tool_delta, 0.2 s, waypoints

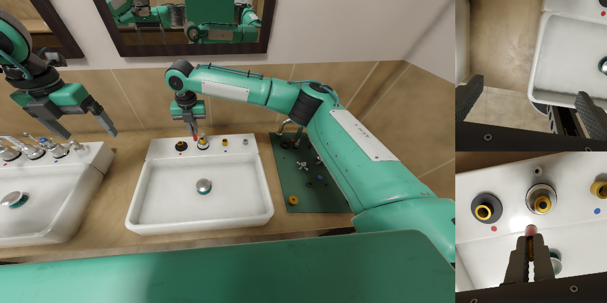R -132 408 440, 0 100 -1, 100 0 8, 7. L -360 274 287, 0 100 0, 100 0 8, 110. Base. Camera 625, 0 77 63, 100 0 0

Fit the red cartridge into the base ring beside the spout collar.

R518451506501501500494 L500500500 B500500500
